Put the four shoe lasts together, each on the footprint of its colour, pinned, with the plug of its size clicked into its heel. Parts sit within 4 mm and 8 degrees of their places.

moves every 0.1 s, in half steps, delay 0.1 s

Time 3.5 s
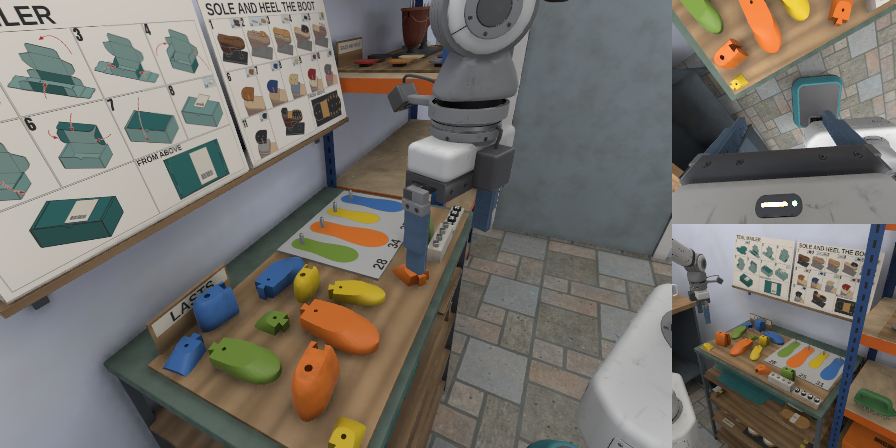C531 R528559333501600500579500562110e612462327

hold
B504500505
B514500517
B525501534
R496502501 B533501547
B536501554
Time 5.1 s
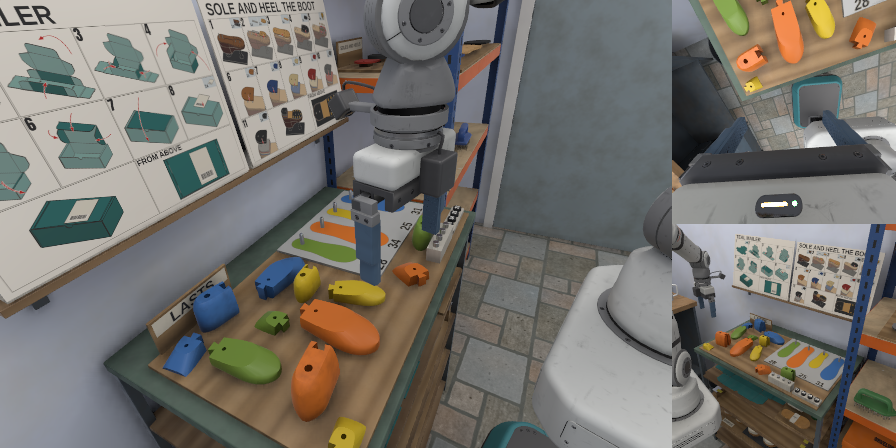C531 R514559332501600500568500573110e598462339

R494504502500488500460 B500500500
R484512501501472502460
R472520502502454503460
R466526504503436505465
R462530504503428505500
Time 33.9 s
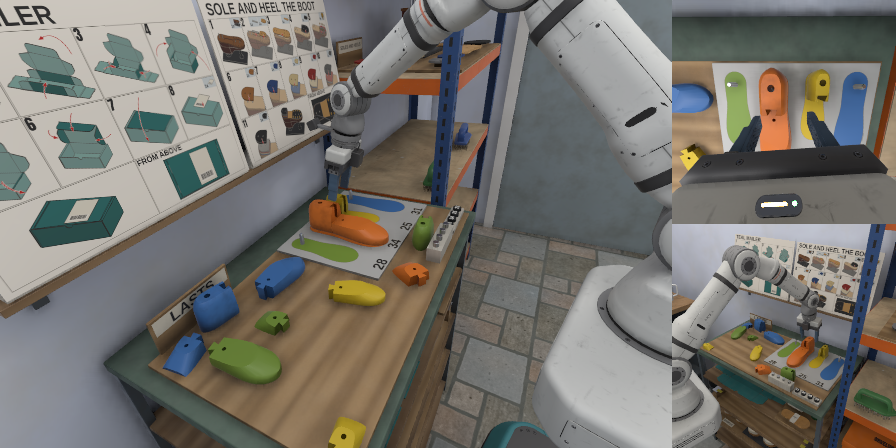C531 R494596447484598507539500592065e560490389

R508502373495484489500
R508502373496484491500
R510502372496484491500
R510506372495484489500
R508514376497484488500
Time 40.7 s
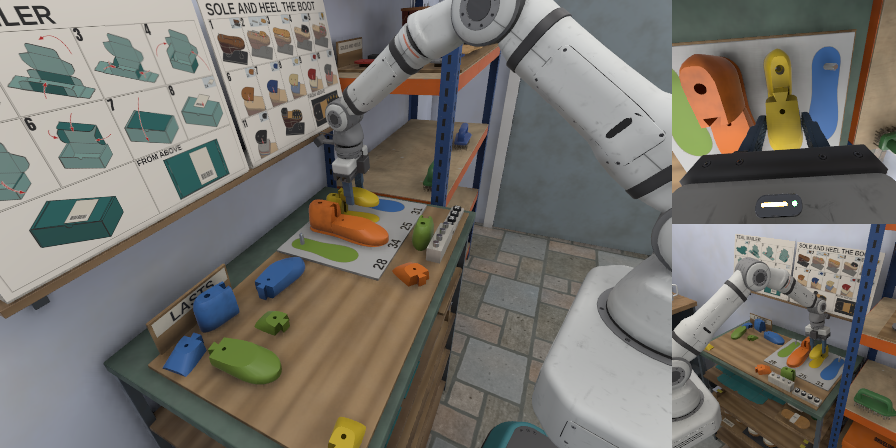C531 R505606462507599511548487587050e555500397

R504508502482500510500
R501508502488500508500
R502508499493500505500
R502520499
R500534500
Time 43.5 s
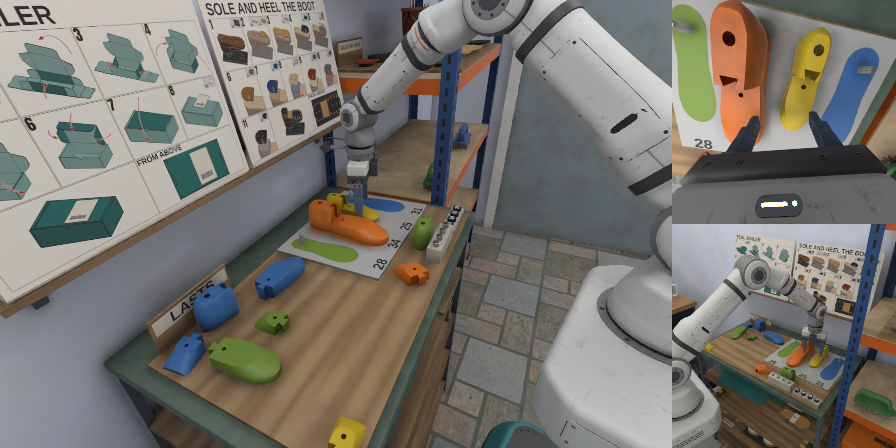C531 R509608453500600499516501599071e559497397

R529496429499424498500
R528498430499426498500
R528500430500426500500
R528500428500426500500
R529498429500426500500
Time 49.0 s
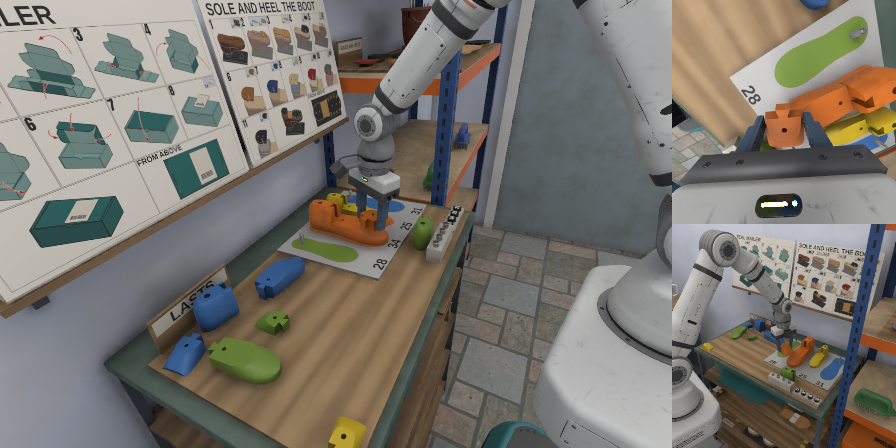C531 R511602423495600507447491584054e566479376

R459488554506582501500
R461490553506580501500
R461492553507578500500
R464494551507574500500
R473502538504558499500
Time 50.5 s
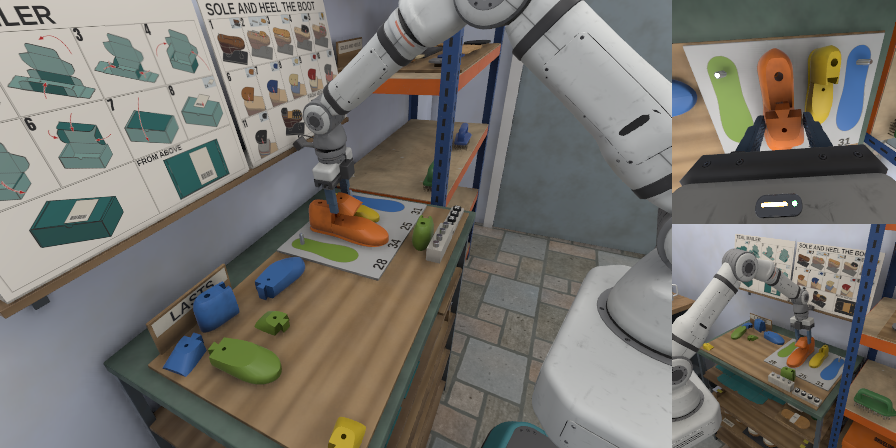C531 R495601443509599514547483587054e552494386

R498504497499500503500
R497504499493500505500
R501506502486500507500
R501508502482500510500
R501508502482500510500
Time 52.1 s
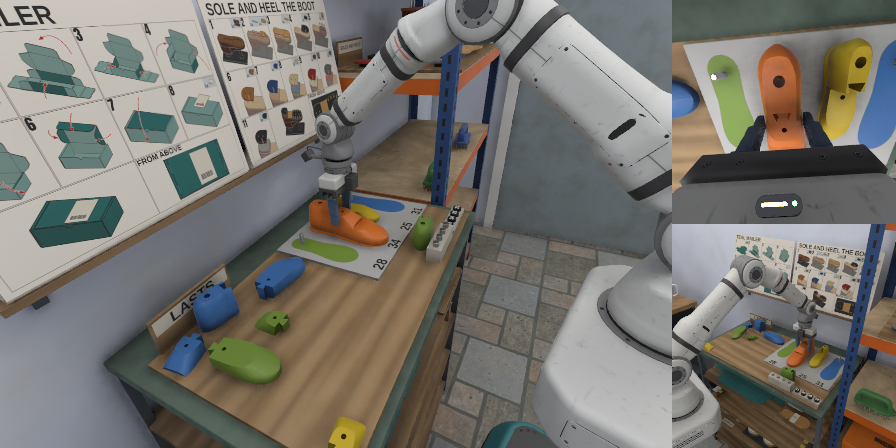C531 R495611443500600500548500588054e552499392

hold
R500500500500500500500
hold
hold
hold
R500482500
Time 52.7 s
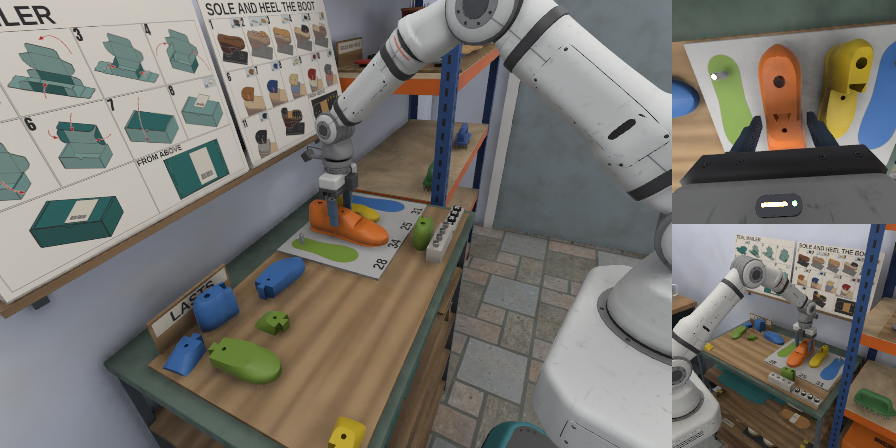C531 R495611443500600499548501588064e552499392

R500466500
R501456497
R500458490500496500490
R500468464500486500500
R498482433500476500500
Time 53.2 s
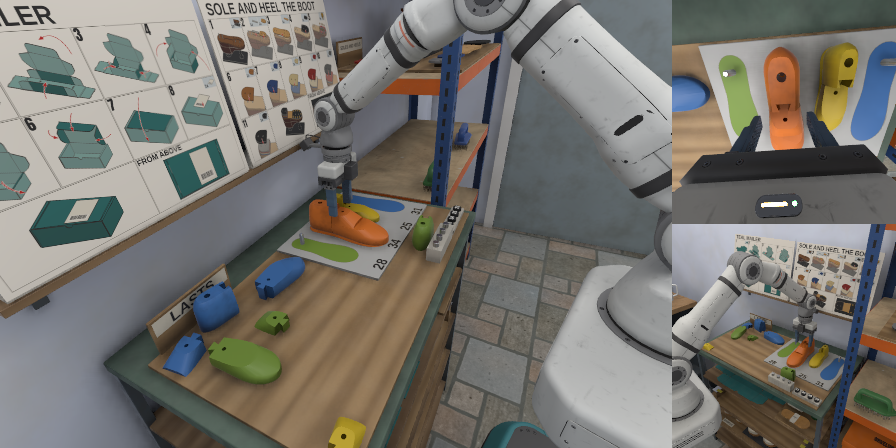C531 R495603443500600499547501588064e554495390

R498492402500466500500
R499498382500458500500
R499500375500454500500
R498502373500454500500
R498504373499454498500
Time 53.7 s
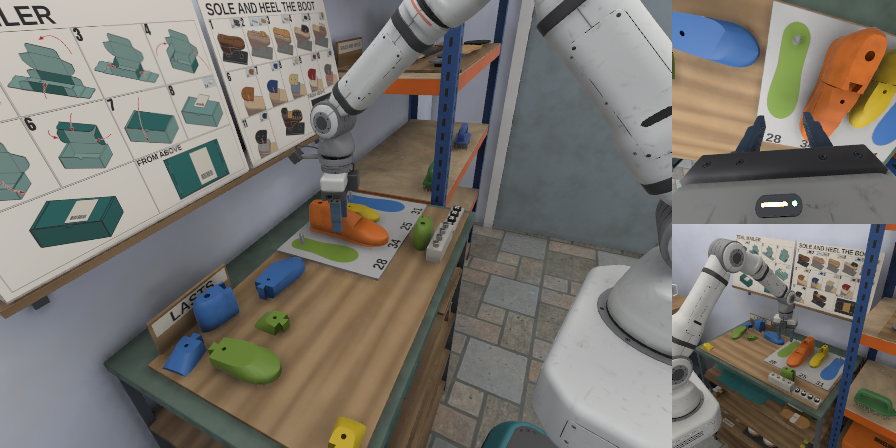C531 R495600416500600500515500599054e556485375

R499504375499454498500
R499504375498454501500
R499506375498454501500
R498506373499454498500
R497504374499454498500
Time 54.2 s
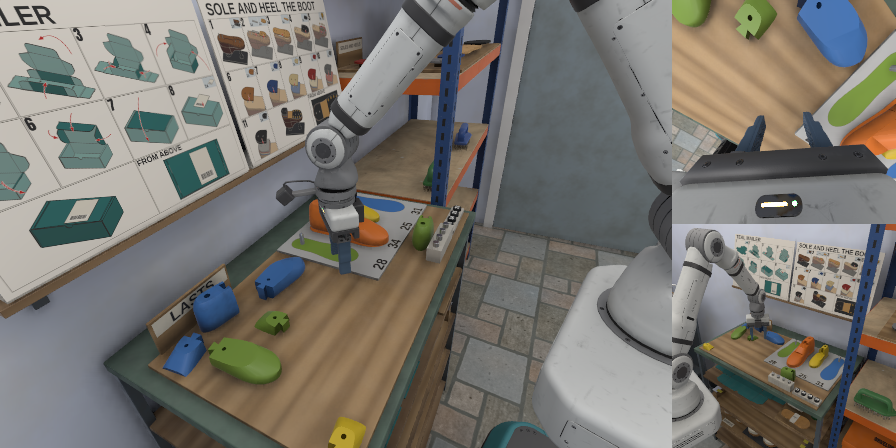C531 R495602382500600500472500596054e557478359

R499504375498454501500
R499504375498454501500
R497504374500454500500
R497506374499454498500
R497510374497454499500
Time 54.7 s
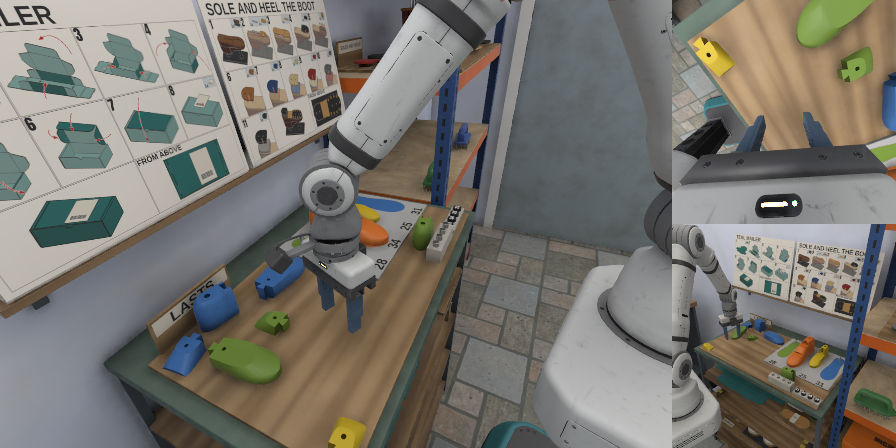C531 R494603348500600500433500575054e557476343

R498514376498454501500
R497526386498458501500
R498538402497464499500
R499542438499478498500
R497536471500490500500
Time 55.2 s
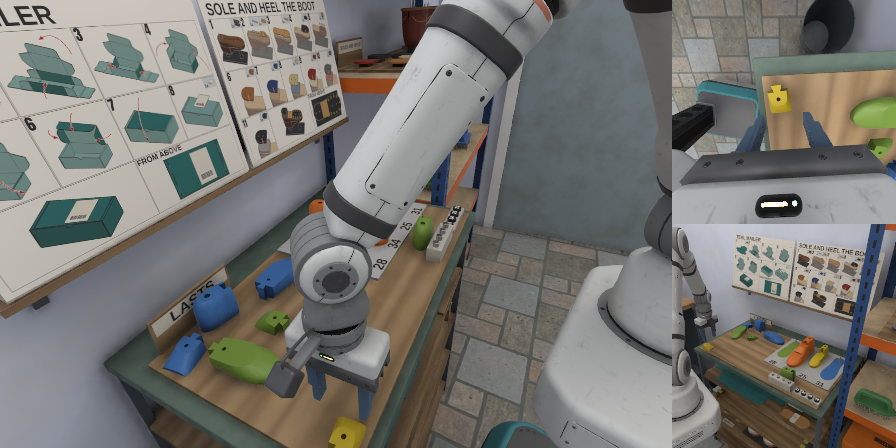C531 R494609316501600500409501542054e553479328

R499520491
hold
hold
hold
hold
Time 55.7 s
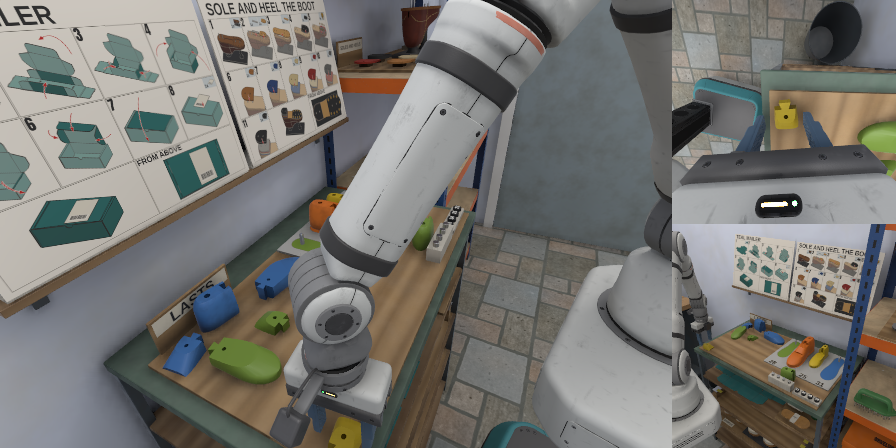C531 R494614312501600500408501538054e550482325

R497504499
R496512501
R497524499
R500534500
R500530500
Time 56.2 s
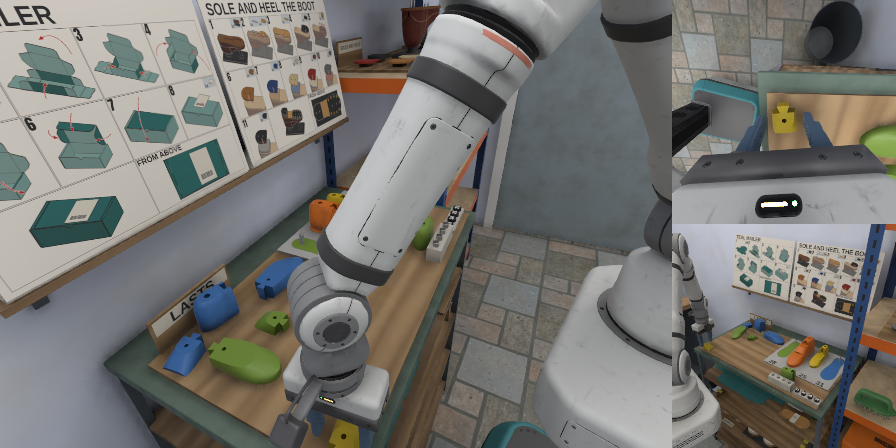C531 R493619312501600500408501538054e547485325

R500520500
R500510500
hold
hold
R500498500500500500460
R500498500500500500460
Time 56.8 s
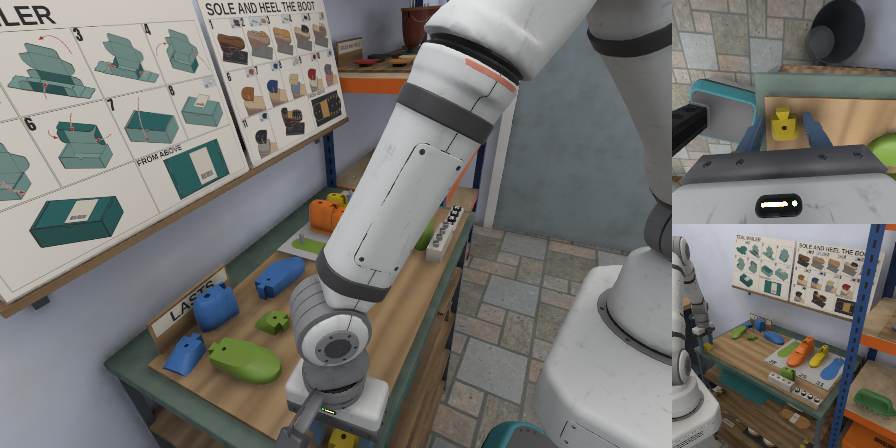C531 R493622312501600500408501538054e545486324

R500500500500500500460
R500500500500500500460
R500500500500500500461
hold
hold
hold
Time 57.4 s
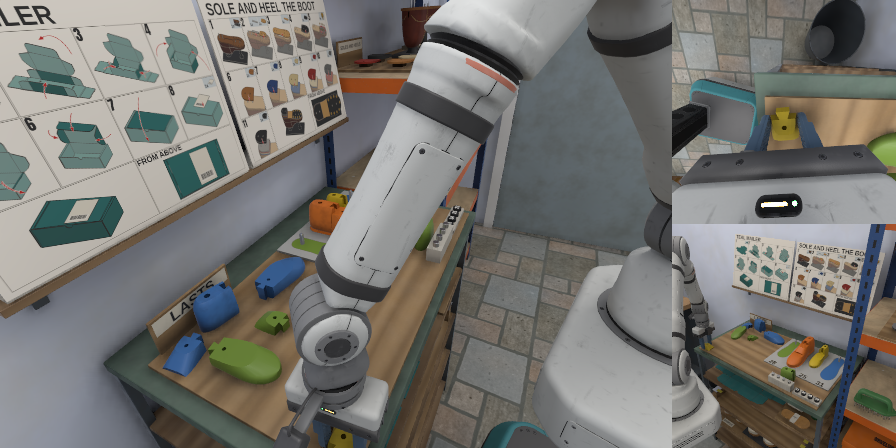C531 R493621312501600500408501538038e545486324

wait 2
R501484502
R502464506500502500500
R502436528500508500500
R502422552501516502500
R503428583501526502500
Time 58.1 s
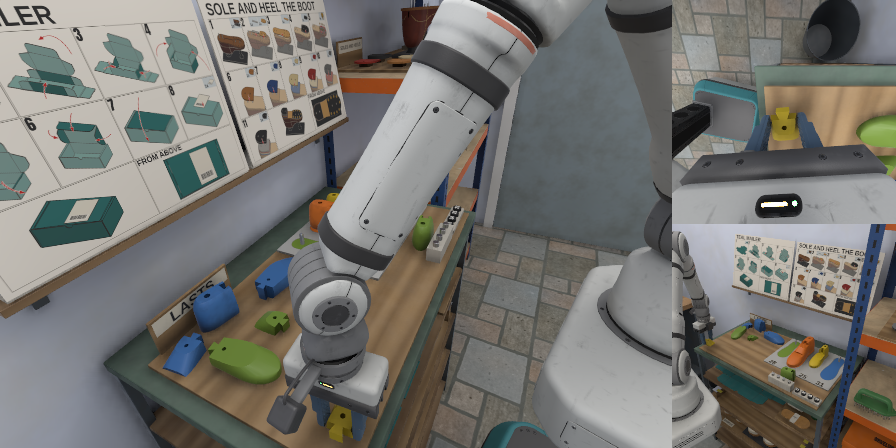C531 R493612316500600500409500542038e550482327

R506448605502534503500
R505468618502538503500
R504482623504538502500
R505490625504538502500
R505494625504540502500
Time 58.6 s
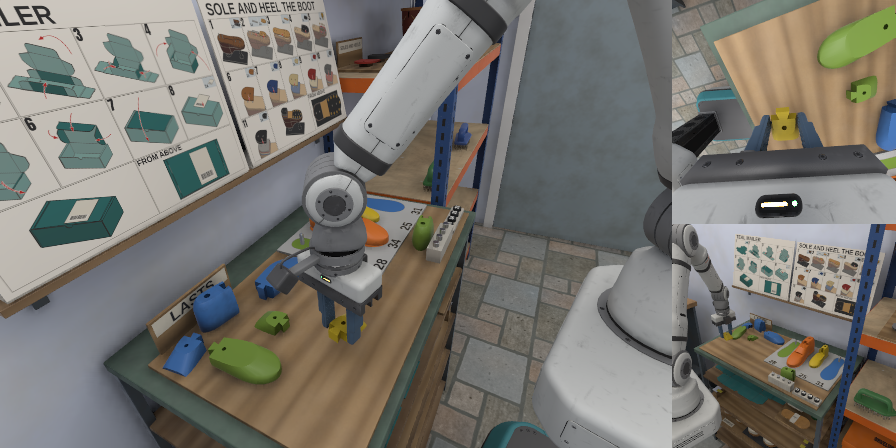C531 R494601346498600502428497569038e559475340

R506494626504540502500
R505494628506540501500
R505494628506540501500
R503494626506540501500
R505494628506540501500
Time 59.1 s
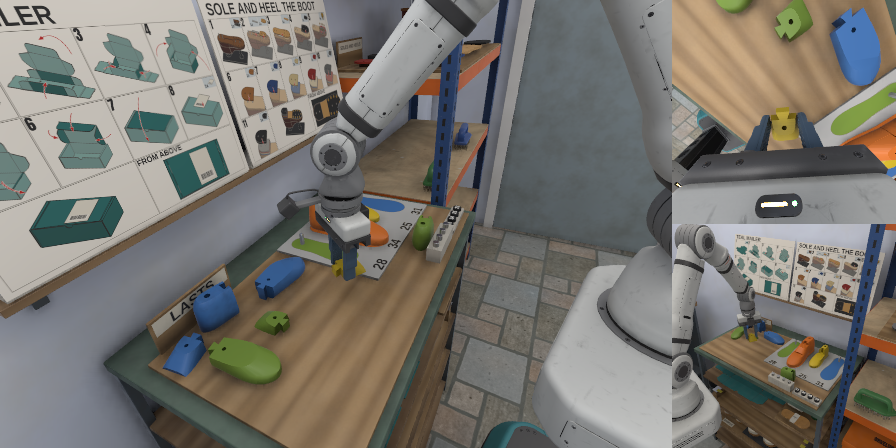C531 R496599380498600506458494591038e561475354

R506496626506540501500
R506496626506538501500
R506494626506538501500
R505494628506540501500
R506494626506540501500
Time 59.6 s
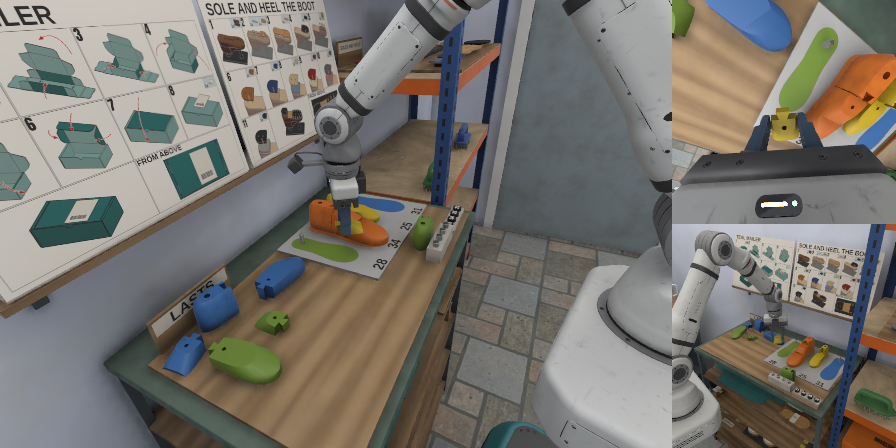C531 R497597414500599510494490599038e559480369

R505494625504540499500
R505494625506540498500
R506500626506540498500
R507506624504538499500
R507520614504534499500
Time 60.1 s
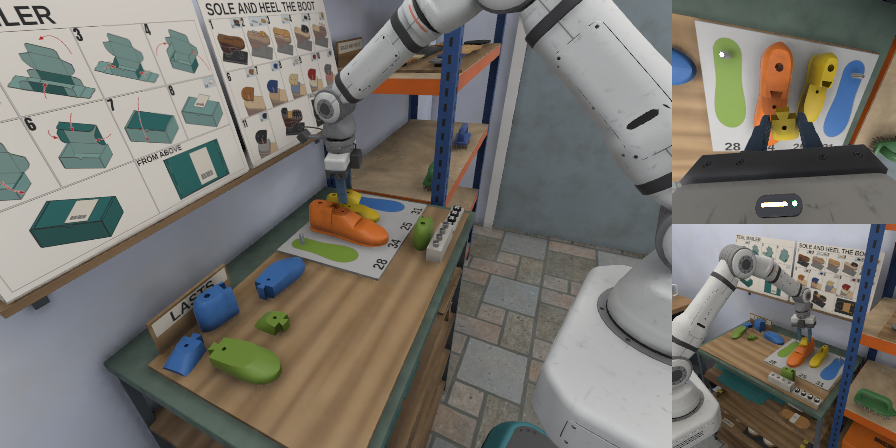C531 R499597448505599513531486594038e556490385

R506532598504530499500
R503536561504520499500
R501532526502510499500
R501518504
R501506502
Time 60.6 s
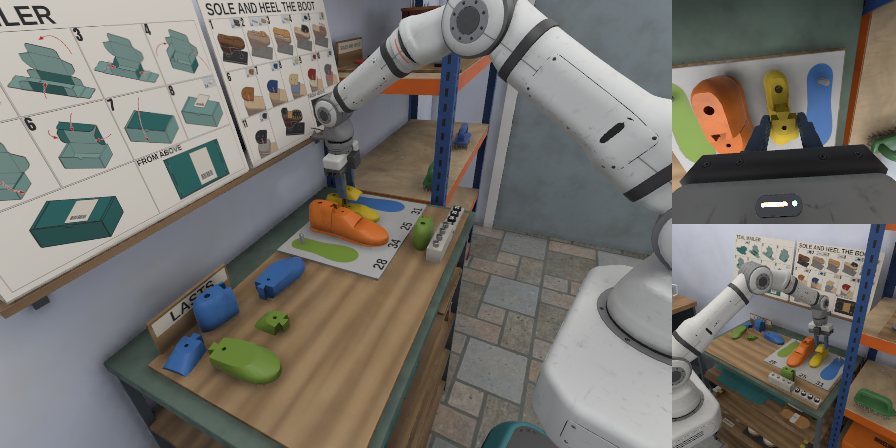C531 R500605466509599514549484586038e552504399

hold
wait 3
R499502498
R499506498
R499506498
R499504498
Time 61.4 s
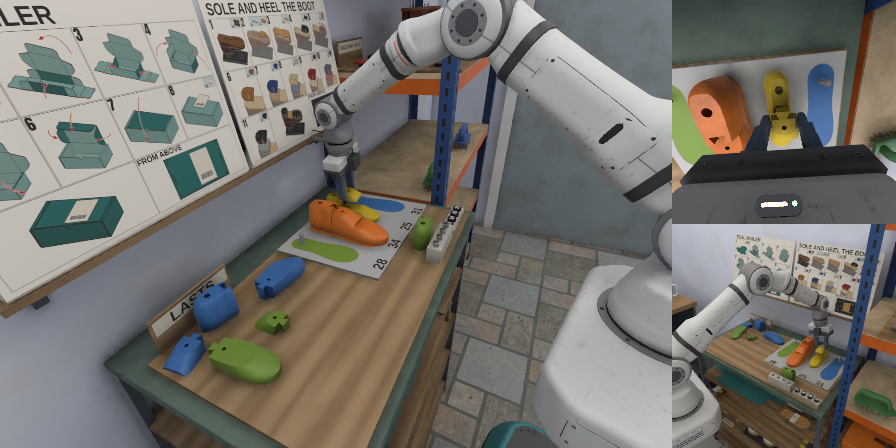C531 R500606466509599514549484586038e552505399

R498504497
R498504497
R499504498493500505500
R500506500487500509500
R501508502482500510500
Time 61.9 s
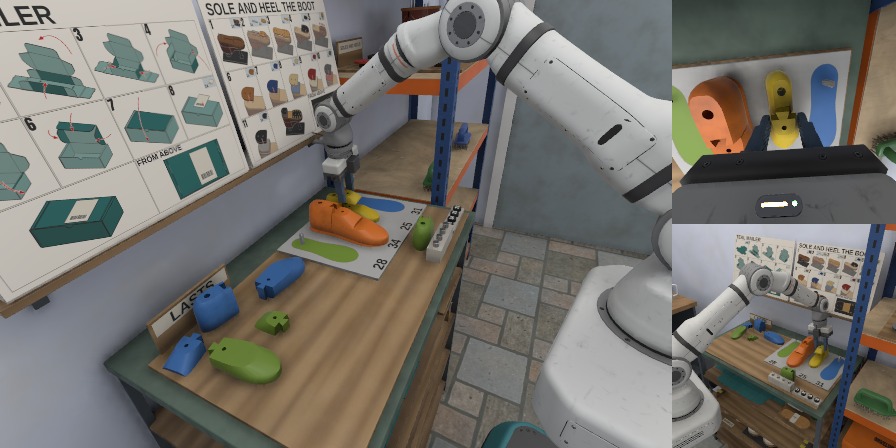C531 R499607466508599512549486586038e552505399

R501508502482500510500
R500508500487500509500
R501508502493500505500
R500514500
R500520500
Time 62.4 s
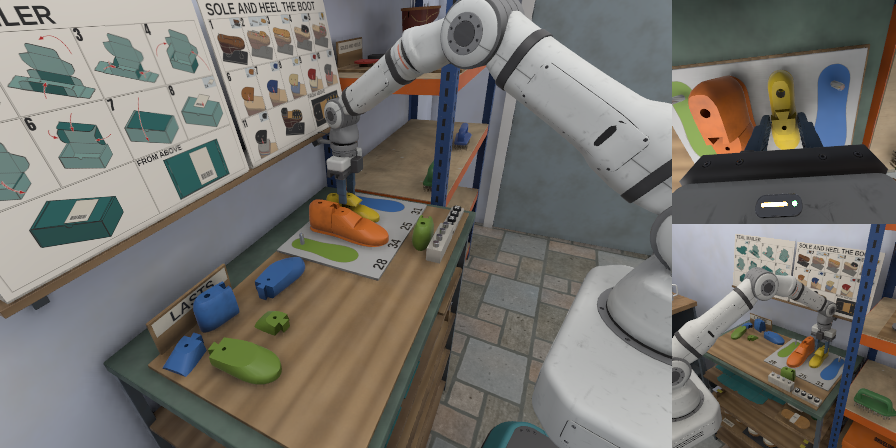C531 R499609466500600500550500587038e554508404

R500518500
R500512500
hold
hold
hold
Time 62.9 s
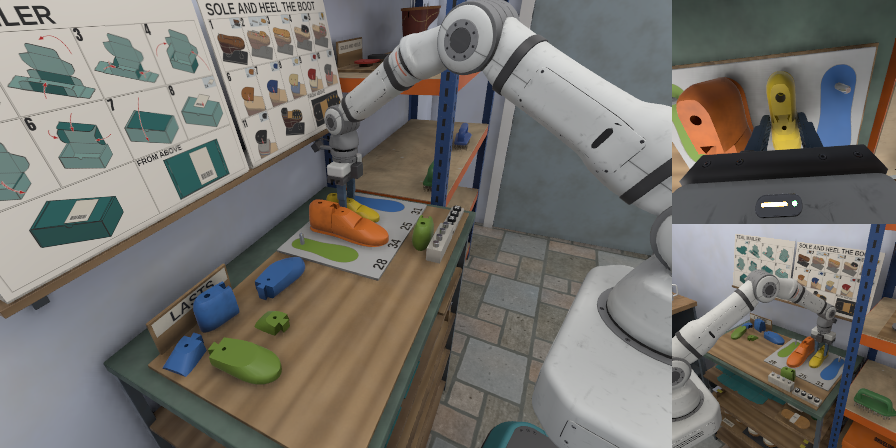C531 R499613466500600499550500587038e553510405

R500500500500500500510
hold
hold
hold
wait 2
R500484500
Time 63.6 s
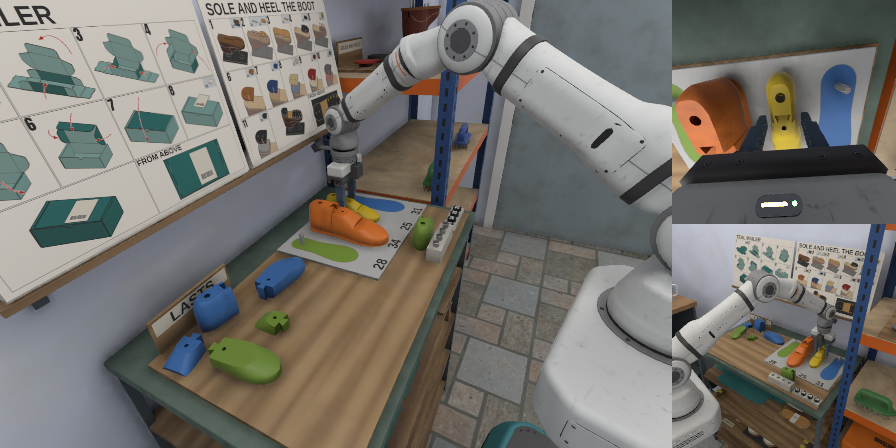C531 R499613466500600499550500587048e553510405

R503468498
R515454487
R532452473500498500530
R557460452501494502500
R578474433501494504500
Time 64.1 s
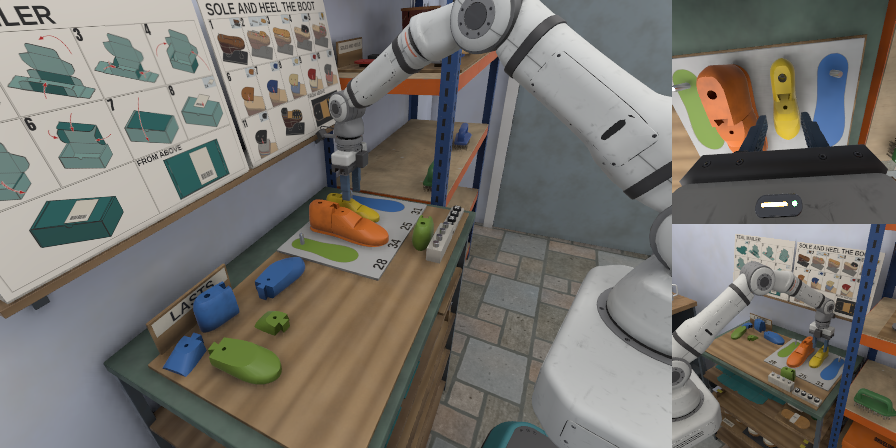C531 R504604462500600500549500587053e557503401

R590484422501494504500
R591490421502494503500
R590496419501494502500
R590500422501494502500
R586504427499494503500
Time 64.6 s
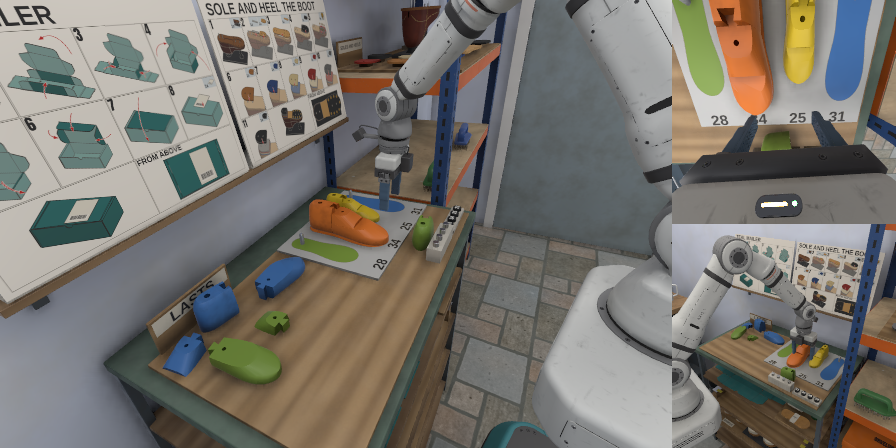C531 R528601441496600502543500590078e572481387

R578508433499494503500
R556512450501494502500
R531512471
R514508488
R503504498
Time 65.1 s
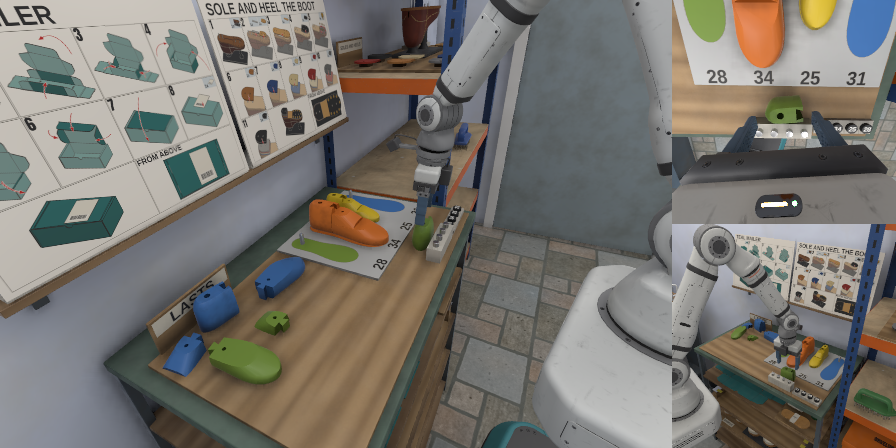C531 R543603428494600502540500592078e582473378

hold
hold
R499518498
R499538498
R498562501
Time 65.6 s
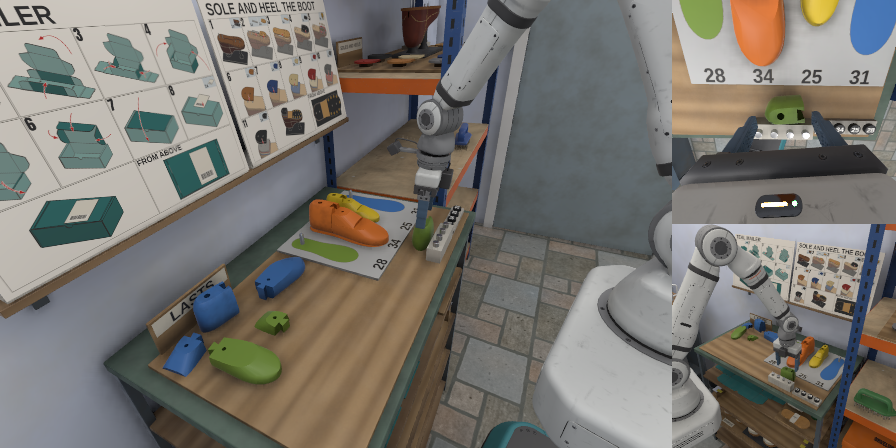C531 R543606428494600502540500592078e581473379

R500574500
R500560500
R500536500
R502516499
hold
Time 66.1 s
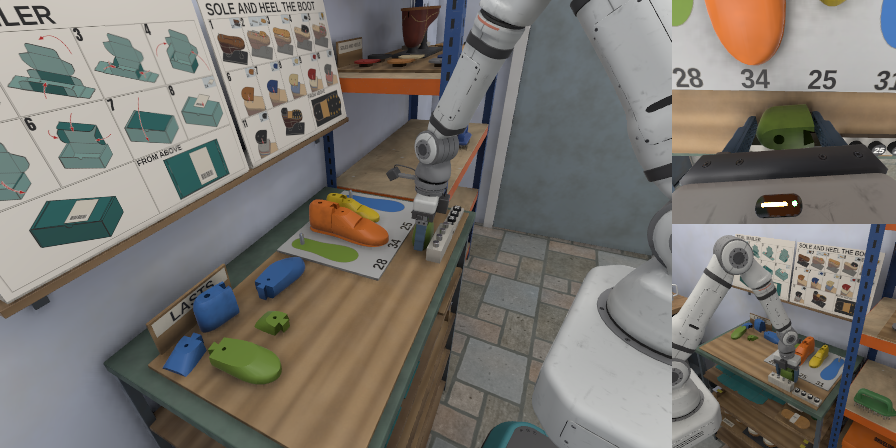C531 R543620428494600502540500592078e575481388

hold
R500498500500500500460
R500498500500500500460
R500500500500500500460
R500500500500500500460
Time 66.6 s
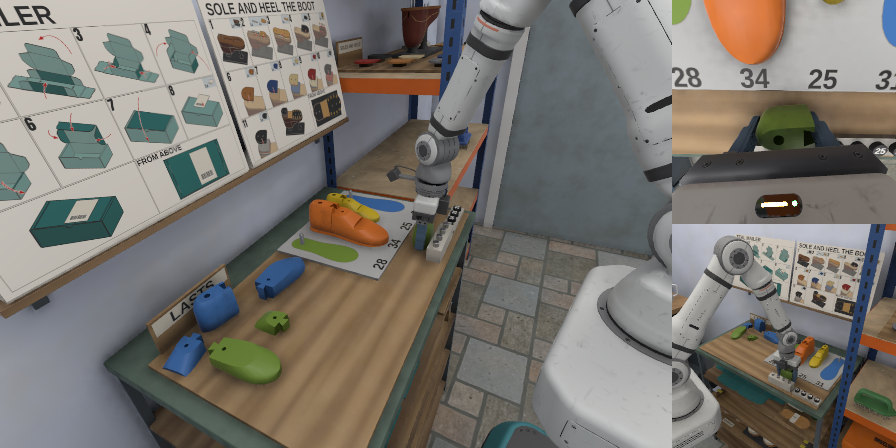C531 R543620428494600502540500592064e574481388

R500500500500500500490
R500500500500500500490
R500500500500500500490
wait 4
R495488496500504500500
R484474491500508500500
R459470475500522500500
R430474461500540500500
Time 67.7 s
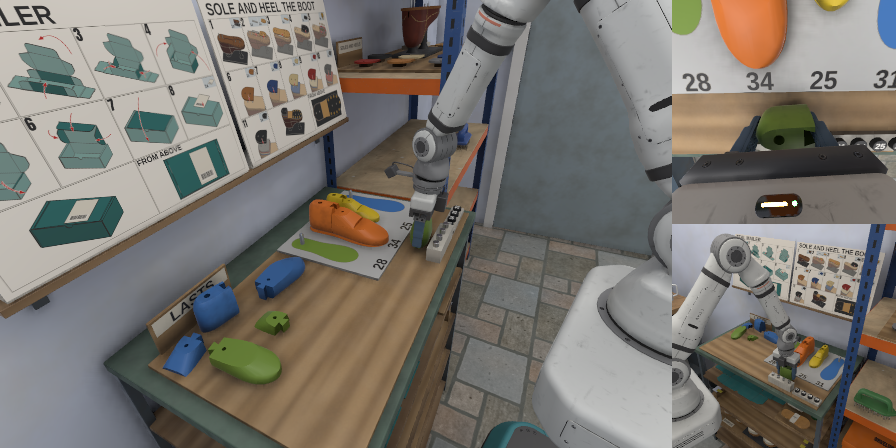C531 R539616425494600503547500588064e574479384

R409482448498552501500
R399490441498558501500
R395494438501562502500
R392498438501562502500
R394500437498562501500
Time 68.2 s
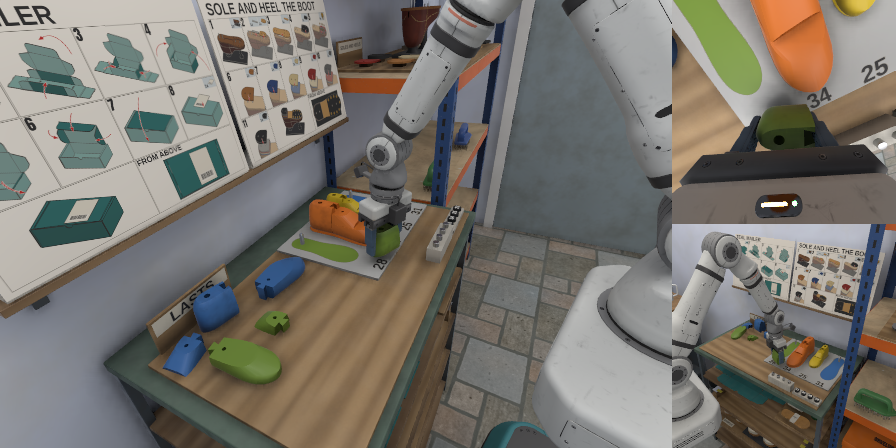C531 R515614411497600506583499556064e564480376

R396502440498562501500
R403504443501558502500
R415508449501550502500
R439512464499536503500
R465512480498522501500
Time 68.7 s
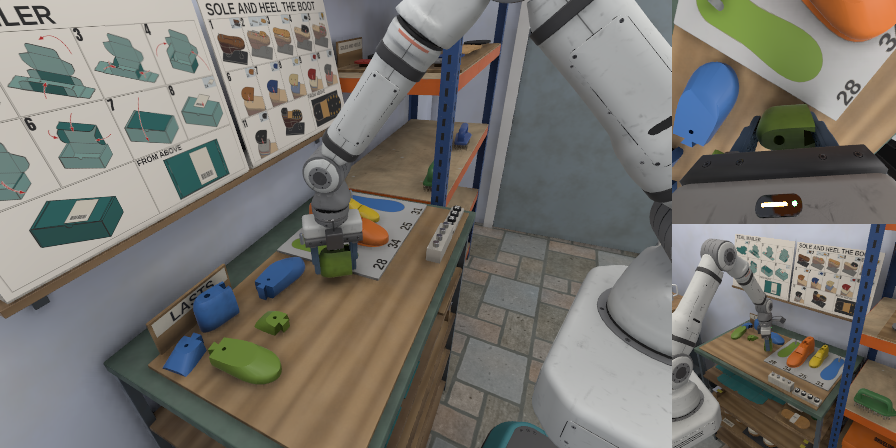C531 R489615396500600508600499509064e548487367

R484506491
hold
hold
hold
hold
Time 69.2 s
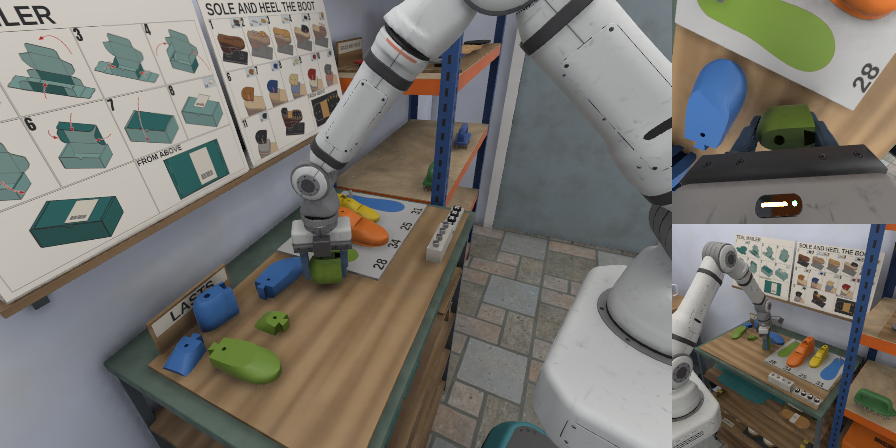C531 R486617395500600507600499502064e545490366

R503508501500502500500
R503516501
R500518500
R500512500
R500506500
hold
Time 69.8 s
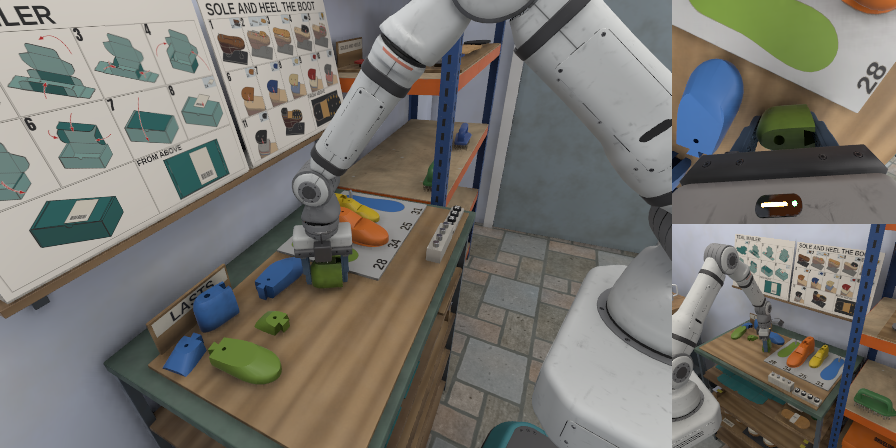C531 R486620395500600507600499501064e543491367

hold
R500500500500500500510
hold
hold
hold
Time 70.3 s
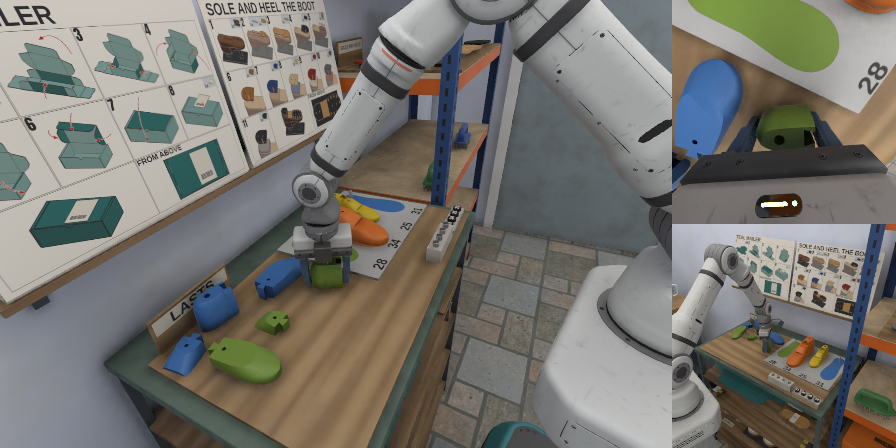C531 R486620395501600507600499501074e543492367

hold
hold
R500480500
R500460500
R502440499
R502430499500496500485
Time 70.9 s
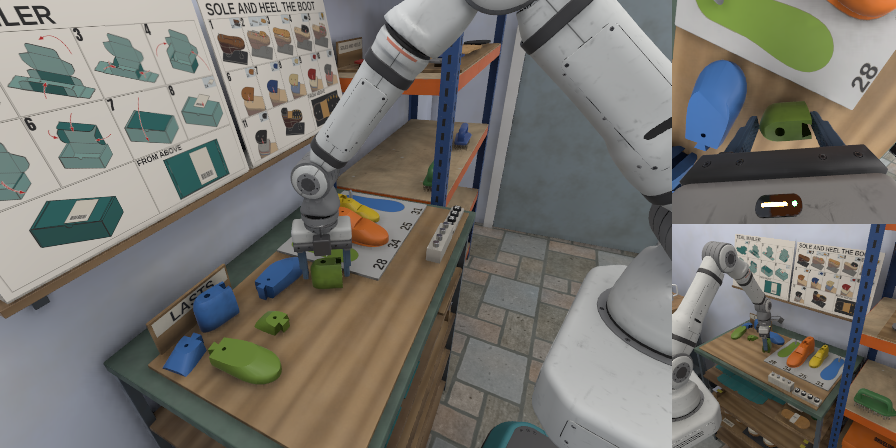C531 R486615395501600507600499501074e545489366

R501442502500478500500
R503464501501458502500
R503482501503438501500
R504488502503424501500
R504494502503420501500
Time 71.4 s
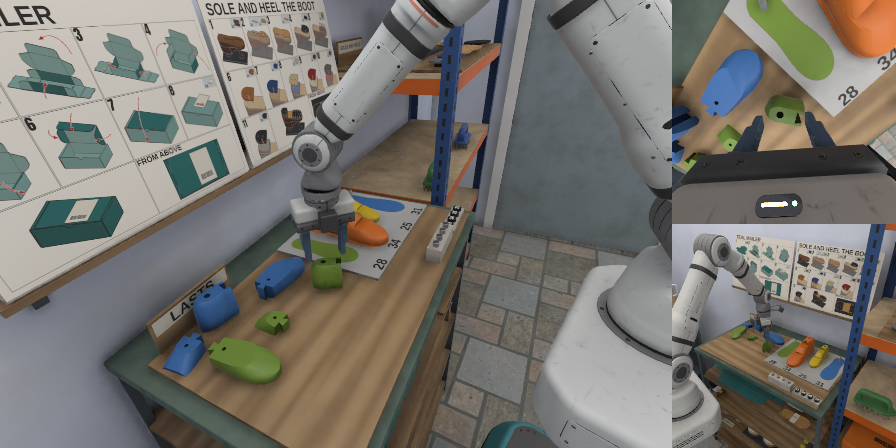C531 R487603395497600507593500537059e552483364

R504498502504420502500
R504500499502420503500
R504500499502420503500
R504500499502418503500
R504498499502420503500
